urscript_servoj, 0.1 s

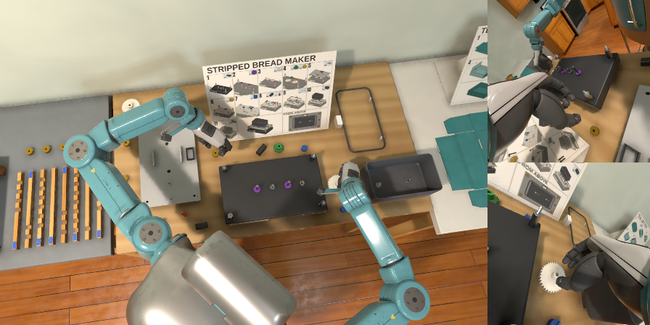R joints 92 26 -82 93 52 -70 53, 613 -61 57, 0 0 -100, 96 29 0, 30, tips 15 25 125, 24 69 126, 6 69 125. L joints 91 85 -68 115 119 -73 -44, 418 318 143, 0 0 -100, -28 96 0, 28, tips 15 -26 124, 24 -69 125, 6 -68 125. Torso joints 209. Base. Camera 163 -5 1195, 25 20 -95, 62 -78 0
servoj([1.6064, 0.4536, -1.4326, 1.6197, 0.9023, -1.2245, 0.9335]) # right
rq_move(176) # right
set_thumb([0.015, 0.025, 0.125]) # right
set_index([0.024, 0.069, 0.126]) # right
set_middle([0.006, 0.069, 0.125]) # right
servoj([1.5912, 1.4761, -1.1800, 2.0126, 2.0775, -1.2790, -0.7752]) # left
rq_move(181) # left
set_thumb([0.015, -0.026, 0.124]) # left
set_index([0.024, -0.069, 0.125]) # left
set_middle([0.006, -0.068, 0.125]) # left
set_torso([0.209])
set_base([0.000, 0.000, 0.0000])

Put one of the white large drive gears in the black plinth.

servoj([1.5614, 0.4515, -1.4476, 1.6076, 0.8568, -1.1882, 0.9442]) # right
set_thumb([0.015, 0.024, 0.125]) # right
rq_move(182) # left
set_thumb([0.015, -0.025, 0.124]) # left
set_base([0.000, 0.000, 0.0001])
